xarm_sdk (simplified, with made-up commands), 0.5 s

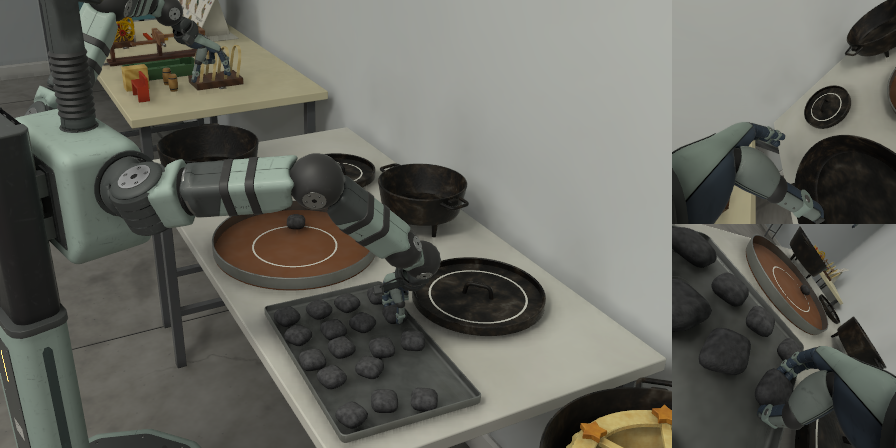R 507 -380 764, 1 0 -100, 39 92 0, 40, tips 13 11 104, 20 64 105, 5 64 105, -8 34 54. L 564 396 1069, 1 0 -100, -100 -1 -1, 81, tips 13 11 103, 20 -89 104, 5 -89 105, -9 -34 56. Base. Camera -445 -1361 1675, 56 69 -46, 78 -63 0
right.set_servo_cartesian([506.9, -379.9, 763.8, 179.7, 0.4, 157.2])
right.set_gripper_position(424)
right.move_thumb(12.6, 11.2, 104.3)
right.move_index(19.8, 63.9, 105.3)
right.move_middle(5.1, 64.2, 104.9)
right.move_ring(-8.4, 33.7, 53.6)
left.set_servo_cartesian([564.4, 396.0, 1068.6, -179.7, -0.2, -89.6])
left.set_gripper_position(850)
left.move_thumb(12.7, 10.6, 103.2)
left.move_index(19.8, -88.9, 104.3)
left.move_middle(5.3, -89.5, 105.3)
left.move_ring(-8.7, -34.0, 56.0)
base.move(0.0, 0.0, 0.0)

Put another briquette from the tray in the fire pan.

right.set_servo_cartesian([506.3, -375.8, 780.6, 180.0, 0.1, 157.4])
right.set_gripper_position(259)
right.move_thumb(14.1, 31.7, 100.8)
right.move_index(18.8, 52.1, 103.2)
right.move_middle(5.0, 53.4, 102.8)
right.move_ring(-8.4, 33.7, 50.9)
left.set_servo_cartesian([564.4, 395.9, 1068.6, -179.7, -0.3, -89.5])
left.move_thumb(12.6, 10.3, 103.3)
left.move_index(19.9, -89.0, 104.3)
left.move_middle(4.9, -89.5, 105.3)
left.move_ring(-8.7, -34.0, 55.9)
